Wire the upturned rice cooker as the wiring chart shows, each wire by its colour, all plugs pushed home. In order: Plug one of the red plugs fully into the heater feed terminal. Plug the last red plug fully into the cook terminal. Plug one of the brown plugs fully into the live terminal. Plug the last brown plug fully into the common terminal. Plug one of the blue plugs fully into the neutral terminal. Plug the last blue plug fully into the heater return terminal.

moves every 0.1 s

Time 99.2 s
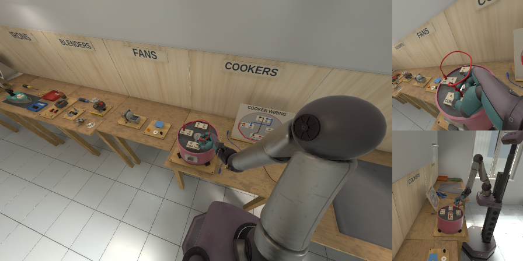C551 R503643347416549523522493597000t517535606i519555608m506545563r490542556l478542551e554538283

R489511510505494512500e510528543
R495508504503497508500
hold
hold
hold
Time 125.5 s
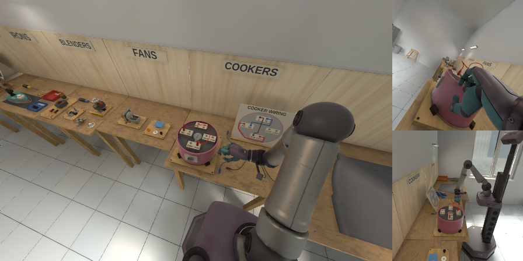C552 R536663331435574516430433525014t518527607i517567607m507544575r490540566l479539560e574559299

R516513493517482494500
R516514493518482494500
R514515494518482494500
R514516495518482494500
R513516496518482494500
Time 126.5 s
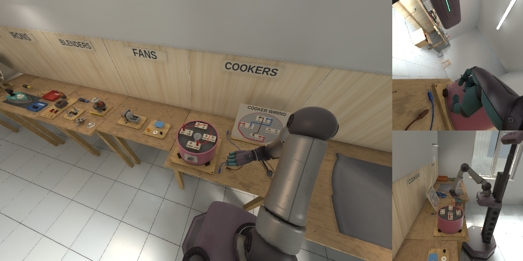C552 R547676328438576522425452455014t518527607i517567607m507544575r490540566l479539560e578568306

R508521499518482494500
R508521499518482494500
R507522499517482494500
R506522500518482493500
R505522501518482493500
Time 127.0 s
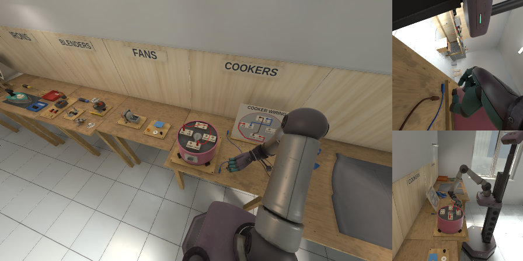C552 R551685328439575525437473427014t518527607i517567607m507544575r490540566l479539560e577572309

R504521501517483494500
R503518500515485495500
R502514500512489496500
R501509499508493497500
hold
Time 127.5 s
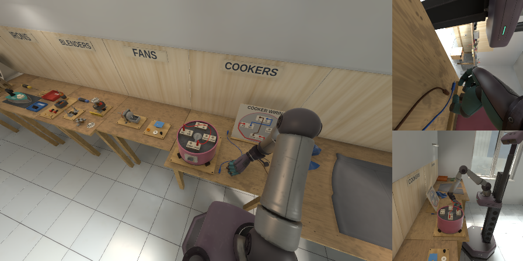C552 R552693329438573529452494413014t518527607i517567607m507544575r490540566l479539560e575574310

hold
hold
hold
R500503501500499499500
R500508502500498499500
R500513503500497499500
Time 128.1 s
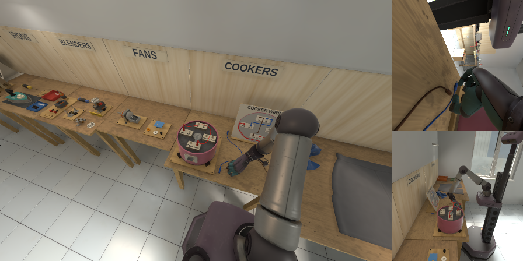C552 R552695329439574528454495411014t518527607i517567607m507544575r490540566l479539560e574574311

R501516503500497499500
R501516502
R501513500500499500500t500505499i500495500
R500509499
R500505499t500504500
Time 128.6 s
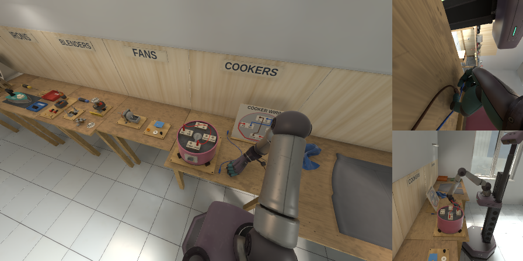C551 R551696331438574526456495410008t518531606i518563608m507544575r490540566l479539560e574576315

R500503499t500502500i501495500
Ri501495500
Rt500501500
Rt500503500i500495500
Rt500503500i500495500
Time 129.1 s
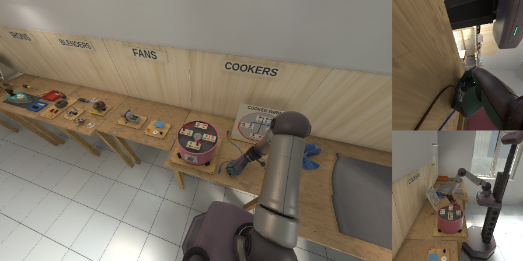C552 R552701330438574526456495410003t517533606i518557608m507544575r490540566l479539560e575580314

R500501499t500504500
Rt501502499i501498499m500500499
Rt501507496i501493495m500500497r500501498l500500498
Rt502512493i502489492r500500497
Ri503488492m500500497l501500497
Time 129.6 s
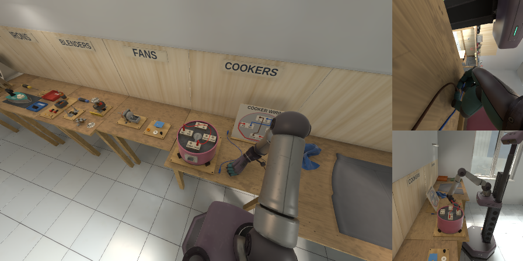C552 R548698331438574526457495410001t517535605i518557607m507544572r490540564l479539558e572578316

Rt502513494i503486492m500500497r500500497
Rm500500497r500500497l501501497
R500497499499501500500m500500497
R500491500497502500500m500500497r500500497l500500498
R499482501494505500500m500500497l500500498
R499471503491508500500t501509495i502490494m500500497r500501497l500500498
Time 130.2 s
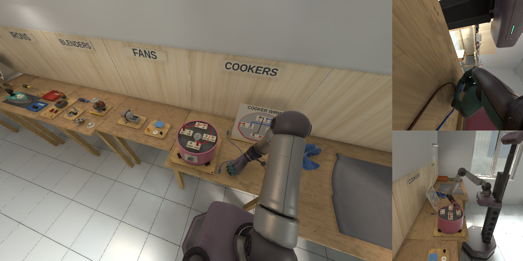C551 R552696329439575526453492412001t518535606i518556608m507544567r490540559l479540554e575576313

R499462505488511500500t500505497i501494496m500500497l500501498
R498456509485513500500m500500497r499501498l500501498
R497453512483515500500m500501498r499501498
R496452514482516500500l500501499
R495453515482516500500t500506497i501493496r500501499
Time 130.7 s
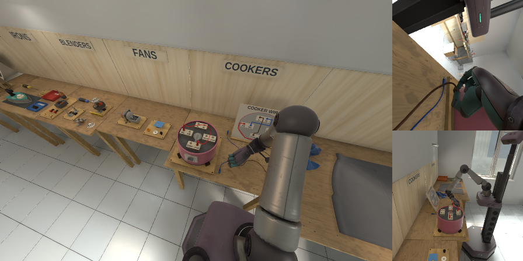C551 R550678335444580520438475425001t518534606i518556608m507545563r490542556l478541551e570566310

R494455517482516501500r500502499
R492458518482516501500t500505498
R491460519482516500500t500507497i502492495
R490463519482516500500t500505498i501493496
R489464520482516500500
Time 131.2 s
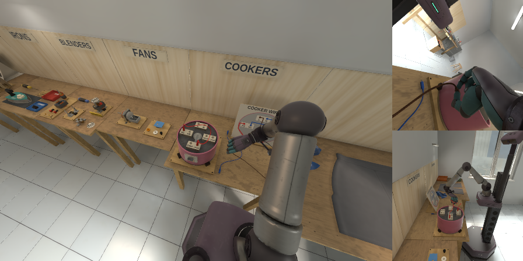C551 R547661342448585511424459450001t518534606i519556608m507545563r490543556l478541551e566559306

R488467521482516501500
R487469522481516501500
R486471522481517500500
R485474522481517500500
R483476522482517500500
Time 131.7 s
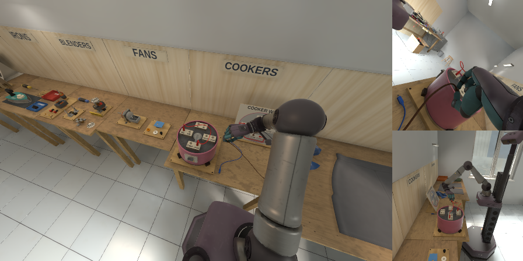C551 R541648351449586499416450482001t518534606i518556608m507545563r490543556l478541551e562556304

R483478522482517500500
R482480523482517500500
R481482523482516500500
R480485523482516500500
R479487523481516500500
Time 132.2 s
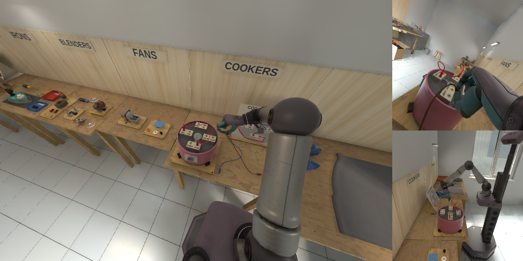C551 R533641361448585489415450515001t518534606i518556608m507545563r490543556l478541551e558555304

R478489523481517500500
R478492523481517500500
R477494523482517500500
R477496523482517500500
R476499523482517500500
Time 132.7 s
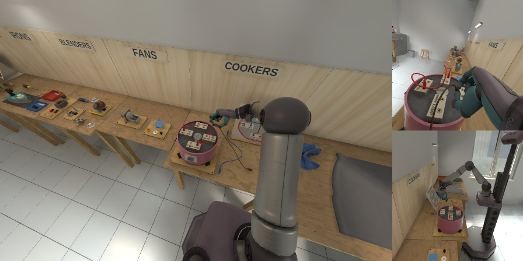C551 R524637371444580479422459547001t518534606i518556608m507545563r490543556l478541551e553556305

R476501523482517500500
R475503522482516500500t500506497i502492495
R475505522482516500500
R475508521482517500500t500505498i502493496
R476511520482517500500i501493496
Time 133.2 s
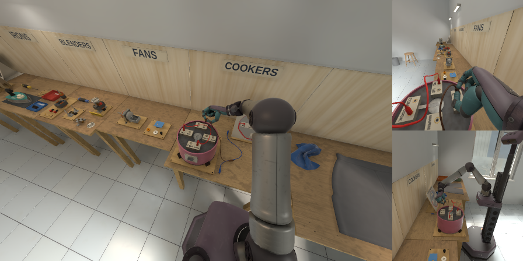C551 R513639380439574472436475573001t517534606i519556608m507545563r490543556l478541551e548558307

R478513517482517500500t500506498
R480514516482516500500t500505498
R484515512484515500500
R488514508486512500500
R494509503491509500500
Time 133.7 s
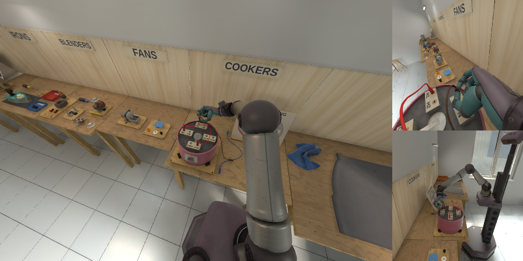C551 R505645387432566468454496589001t517534606i519556608m507545563r490543556l478541551e542562310

R497505501495505499500
hold
R500500499
hold
hold
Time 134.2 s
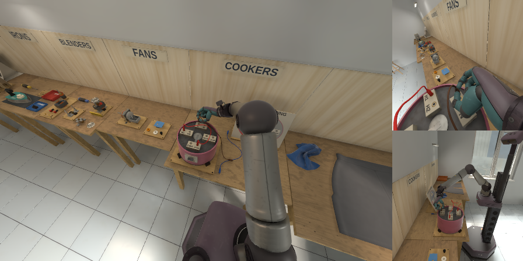C551 R504646387431565468458500591001t517534606i519556608m507545563r490543556l478541551e541562310

hold
hold
R500502498498500499500
R500506498497500498500
R500508498
R501507498
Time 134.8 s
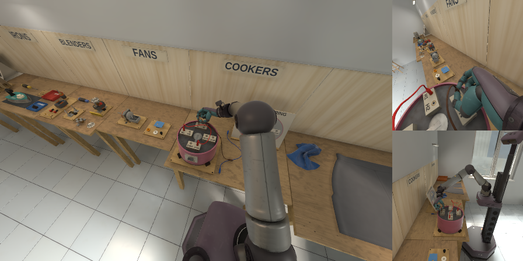C551 R504648387432566467458503591001t517534606i519556608m507545563r490543556l478541551e540563310

R501505498500500499500
R501504498
R500503499
R500502499
hold
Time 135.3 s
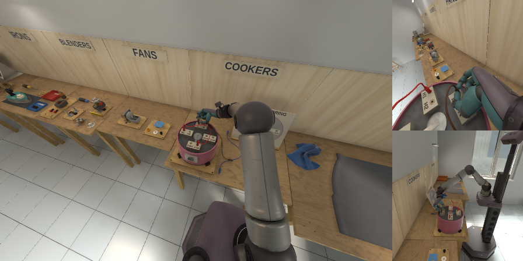C551 R504650387433566467458503591001t517534606i519556608m507545563r490543556l478541551e540564311

Rt500506497i501492494
Rt501508497i502490494
Rt501509496i502489493
Rt501511495i503488492
R500500498t500507497i501492495m500500499
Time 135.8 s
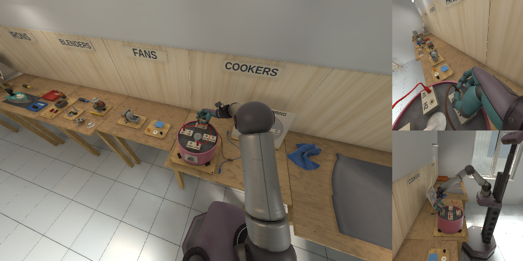C551 R504650387433566467458503591001t517534606i519556608m507545563r490543556l478541551e540564311

R501501498t501509496i502490494
R501502498t501510495i502489493
R501504498t501512495i502488492
R500505498t501513494i503486491
R500506498i501487491
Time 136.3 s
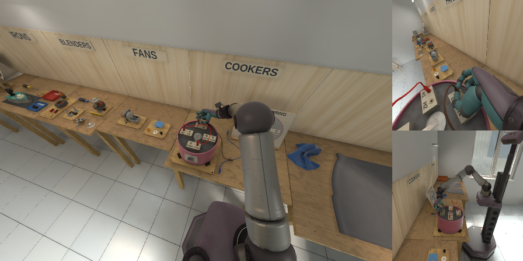C551 R504651387433566467458503591001t517535606i521556607m507545562r490543556l478541551e540564311

R500506498i501486491
R500507498t501514493
hold
R500505498
Rt502515492i502488494
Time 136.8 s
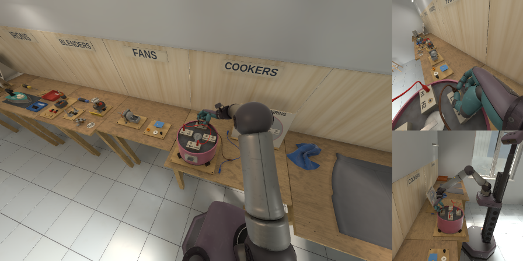C552 R502653387433566466457503590001t517534607i519554606m507545562r490543556l478541551e538566312

hold
hold
Rt501516490i501491496
hold
hold
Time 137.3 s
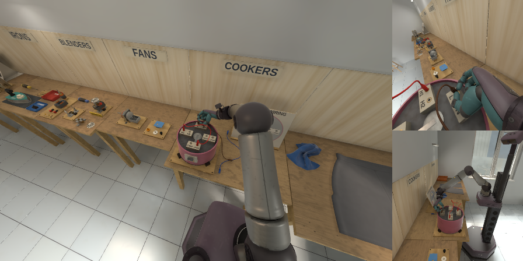C551 R505653387433566467458504591000t518534607i520552604m507545562r490543556l478541551e540565312

R497500497i501492498
Rt501512493i501494499
Rt500504498i500498500
R497499497t500499500i500501500
Rt500497500i499503500
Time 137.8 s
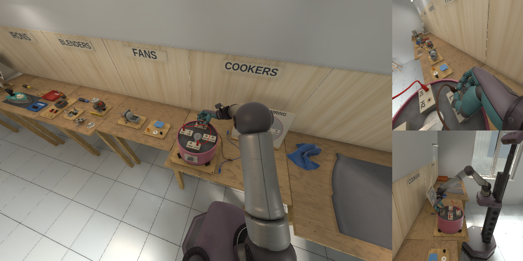C551 R505653387433566467458504591000t518534607i520552604m507545562r490543556l478541551e540565312

Rt500495500i499504500
Rt500496500
hold
Rt500501500i500501500
Rt500501500
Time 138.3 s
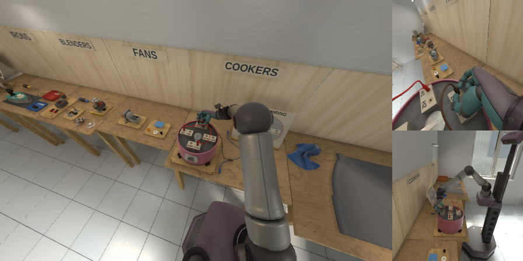C551 R504653387433566467458503591006t518530607i519557604m507545562r490543556l478541551e540565312

Rm500500501
Rt500501500i500502502m500499505r500499502l501498502
Rt500501499i499503502m500498507r500498506l500498505
Ri499504502m500498508r500498504l500499504
Ri499503502m499500506r500497504l500499503
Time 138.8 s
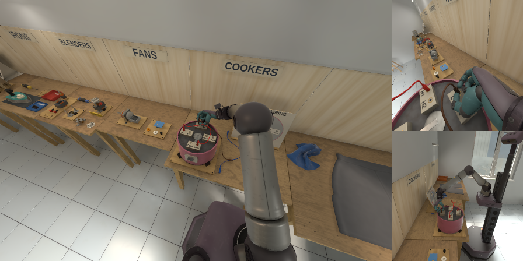C551 R504653387433566467458503591005t517531607i518560606m507543570r490541560l478540555e540565312

Rr500498503l501500502
R501496498
R500491497m500500501r500500502l501500502
R500490497l500500502
R500492497t500501500m500500501r500501501
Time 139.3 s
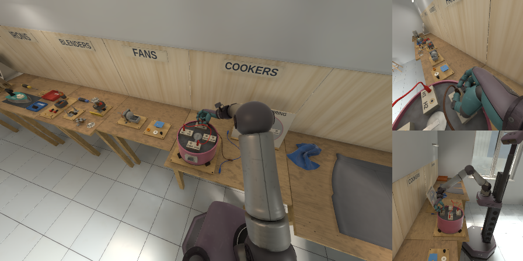C551 R504651387433566467458503591006t517532606i518562608m506543572r490539564l479539558e540564311

Rm500500501r500500502l500500502
Rm500500502r500500502
Rr500500502
R500499499
hold
Rm500501500
R499499498
hold
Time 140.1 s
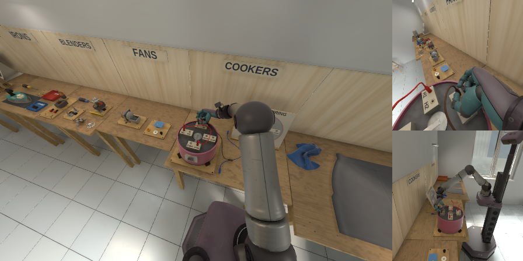C551 R504650386433566467458503591005t518532606i518562608m506544574r490540566l479539560e540563311

Rt500505500i501495500
hold
Ri500495500
Rt500498499i500499499
Rt501505496i501493496m500500499r500501498l500500499
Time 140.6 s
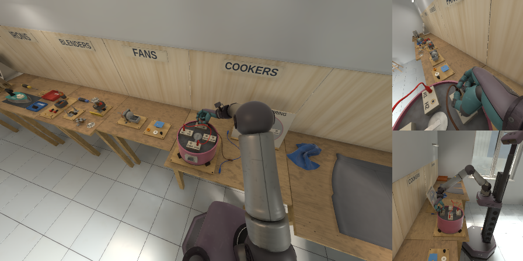C551 R504650386433566467458503591002t517534607i518558608m506544574r490540566l479539560e540563311

Rt502513492i503486491m500500497r500500497l501500497
Rt503519489i504483489
Rm500500497r500500497
Rt502519489i504482488m500500497r500500497l501500497
Rm500500497
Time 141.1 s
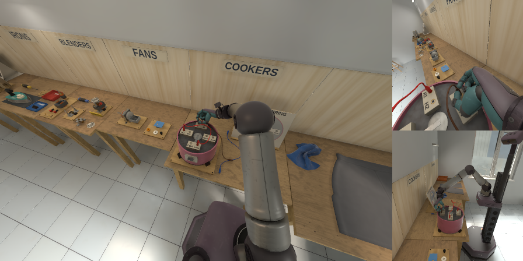C551 R504650386433566467458503591000t518536606i518558608m506544570r490540561l479539556e540563311

Rm500500497r500500497
Ri504481487m500500497r500500497l500500498
hold
Rm500500497r500501498l500500498
hold
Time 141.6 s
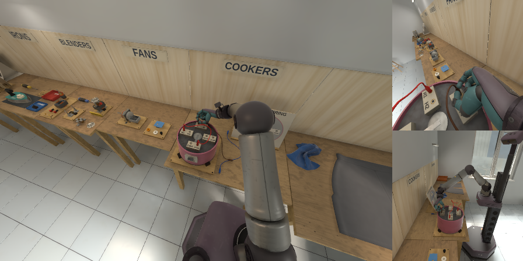C551 R504650386433566467458503591000t518536606i519558608m506544565r491540558l479539553e540563311

hold
R501501499m500501498r499501499l500501499
R501502499
R501504499
R501506499r500501499l500501499
R501508499
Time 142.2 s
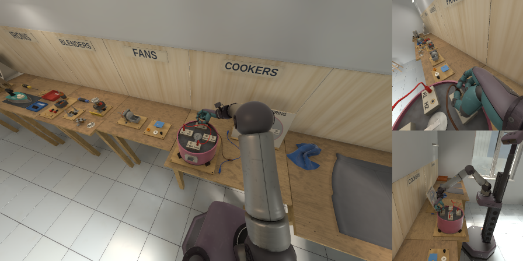C552 R501652386433566466457503590000t518536606i519557608m506545563r490541557l479540552e538565311

R501508498
R501508498r500501499l500501500
R501505498
hold
hold
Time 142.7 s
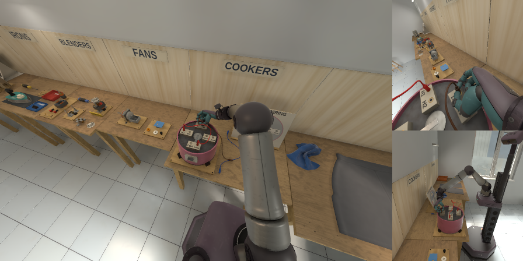C551 R504653387433566467458503591000t517536606i519557608m506545563r490543556l478542551e540565312

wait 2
Rt502514492i502485491
R501500499t501505497i501495497
Rt500499500i500501500
R500499498t499496501i499503500
Ri499503500
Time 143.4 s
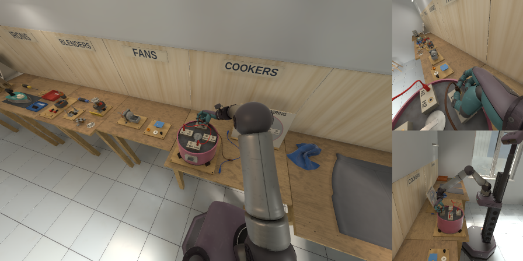C551 R504653387433566467458503591004t518534606i519559608m506545563r490543556l478542551e540565312

Rt500498500
Rt500500499i499502500m500500501r500500501l500500501
Rm500499505r500500503l501498503
R501498499m500498507r500499504l501497504
Rm500498508r500498507l500499504
Rt500499501m500500506r500499504l500499502
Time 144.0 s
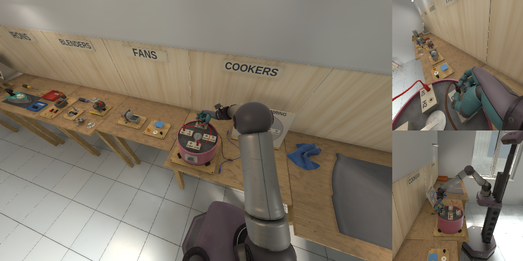C551 R504653386433566467458503591004t517533606i518562608m506543570r490541560l478539555e540565312

R500499499m500501504r500501504l500500502
R500499499m500500502r500500502
Rm500500502r500499503l500500502
hold
R500496499l500500502
R500492499
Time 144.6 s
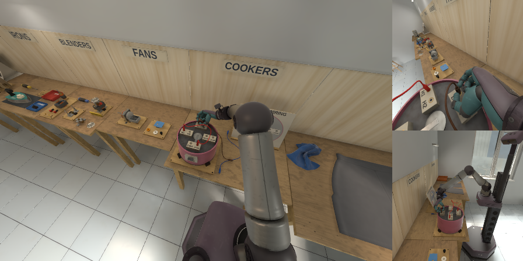C551 R504652387433566467458503591006t517532607i518562608m506543574r490540566l478539558e540565312

R501490500
R501492499l501500501
hold
hold
hold
Rt500505500i500495500
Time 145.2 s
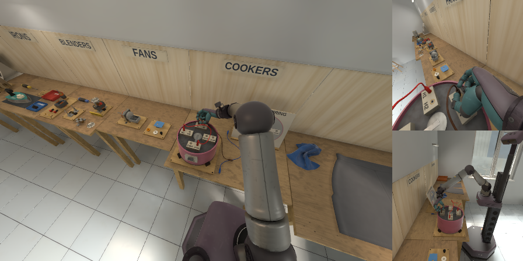C551 R504650387433566467458503591006t517532607i518562608m506543574r490540566l479539559e540564311

R500499499
Ri501495500
Rt500498499i500499499
Rt501508494i502490494m500500498r500500499l500500499
Rt503519487i504481486m500500497r500500497l500500497
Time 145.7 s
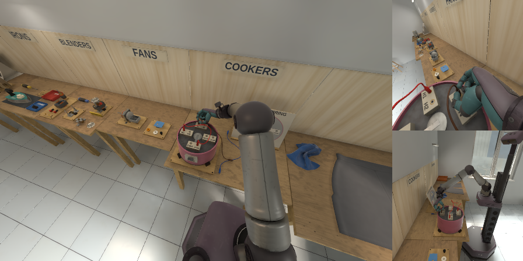C551 R504650387433566467458503591001t517534606i518557608m507543574r490540566l479539559e540564311

Rt504526481i506476481m500500497
Rm500500497r500500497
Rt504526481i506475481m500500497r500500497l501501498
Rt504526481i506475480m500500497l501501498
Rm500500497r500500497l501501498
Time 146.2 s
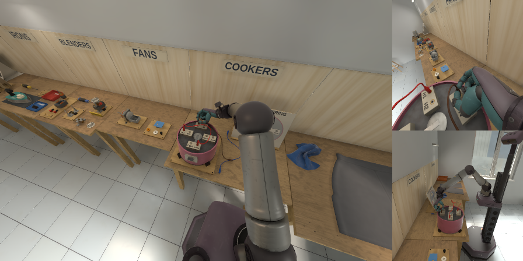C551 R504650387433566467458503591000t518536606i519557608m507543569r490540561l479540555e540564311

Rm500500497r500500497l500500498
hold
Rm500500497r500501497l500500498
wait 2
R500501498m500501498r499501499l500501499
R500502498
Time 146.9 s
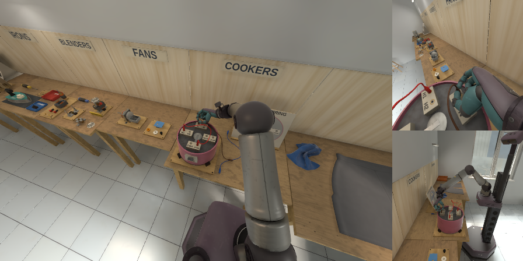C551 R504650387433566467458503591000t518536606i519558608m507544564r490541557l479541552e540564311

R500504498
R500505498m500501499r500502499l500501499
R501507498
R501508498
R501509497
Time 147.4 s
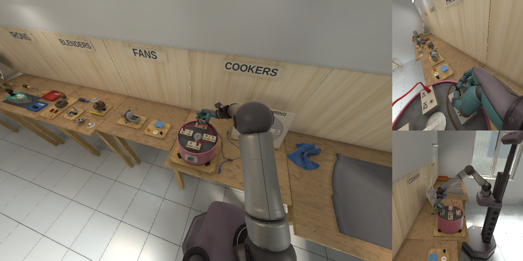C552 R501653387433566466457503590000t519536606i519557608m507545562r490543556l478542551e538566311

R500507497
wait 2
R500504497t501514492i503485492
R500502497t499500500i500499500
R500500497t500498500i500502500
R501498497t500495500i500504500
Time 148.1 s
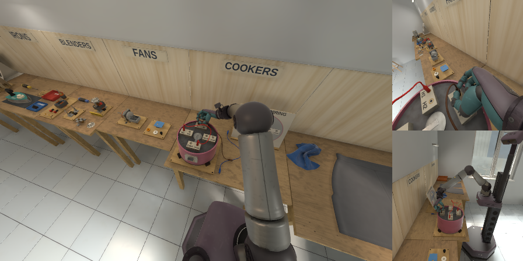C551 R504652387433566467458503591002t519535607i518558608m507545562r490543556l478542551e540565312

R505495500t499491500i499510500m500499503r500499502l500499501
R511492502500501498500t499491500i499510500m500499506r500497504l501497503
R521488505501502496500t498495500i499506500r500499505l500499504
R529485505502502493500t499499500m500500506r500499503l501498504
R539482501503503489500i500499500m500500506r500501504l500499506
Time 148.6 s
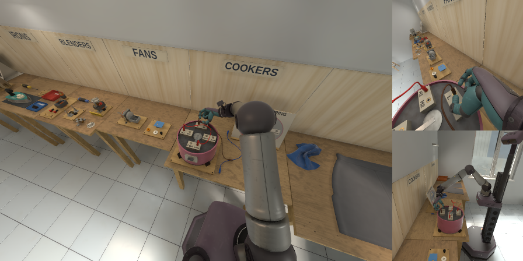C551 R509649388435569468460504591015t518526606i517568608m507544569r490541560l478540555e541563310

R546481496503504485500
R548483486503505482500m500500503r500501503
R546487478504506480500r500500502
R541493471504506479500
R537499467505506478500
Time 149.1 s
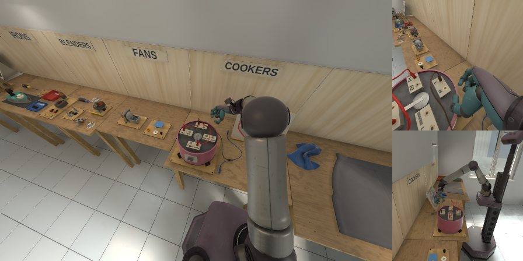C551 R528644383452584476468508594014t518527606i518567608m507544574r490542564l478539559e539552301

R532504464504506477500r500499501
R529508463504506477500
R525512463504506477500
R523516463504506477500r500499501
R521519464504506477500m500500501
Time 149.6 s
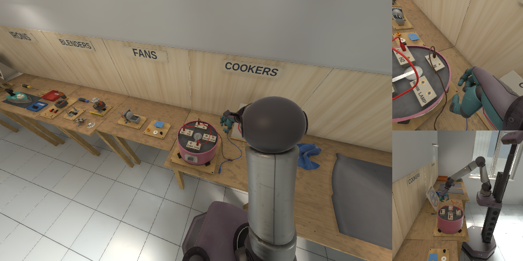C551 R541648370479597485480511597014t518527606i518567608m507544574r490541565l478539559e534542287

R519522465505506477500
R517525467505506477500e491491481
R515527468505506478500
R513528472504506479500
R512528474503506480500
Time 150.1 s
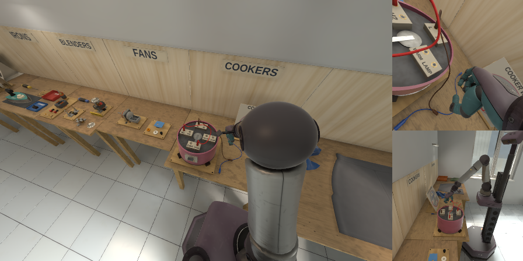C552 R547660357509599492491508599014t518527606i518567608m507544574r490540566l478539559e529540279

R511528477503505480500e514502508
R510529479503505481500
R509532481504505480500
R508535483505506479500
R507538485505506478500
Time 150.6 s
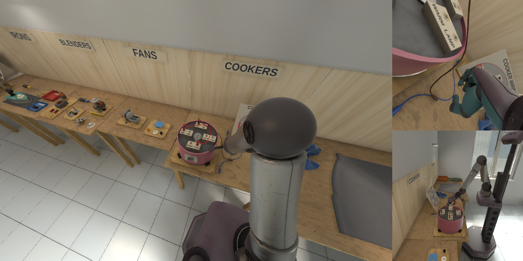C552 R555675348536593495502505600014t518527606i518567608m507544574r490540566l478539559e535545285

R506539487505506478500
R506538490505506479500
R505536493504506480500
R503529495503505483500
R502521497503503487500e469535517
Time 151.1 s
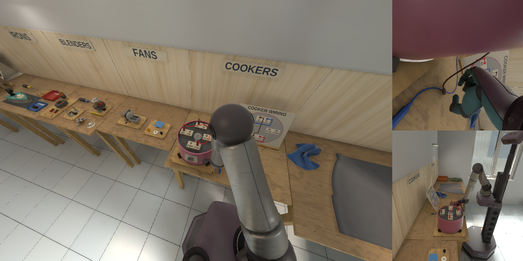C552 R555687346561579496510497599014t518527606i518567608m507544574r490540566l478539559e519560301

R501512498502502492500
hold
hold
R501500499
hold
hold
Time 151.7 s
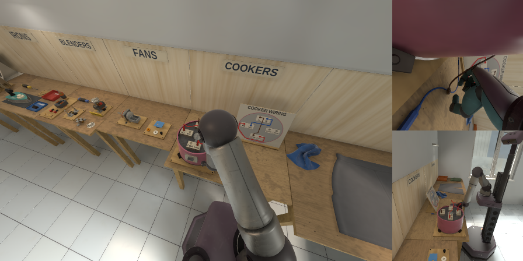C552 R556691345567574497511495599014t518527606i518567608m507544574r490540566l478539559e513565303

R501501498500499504500
R501502498499497508500
R502503498499496512500
R503504498499495515500
R503505498499495517500
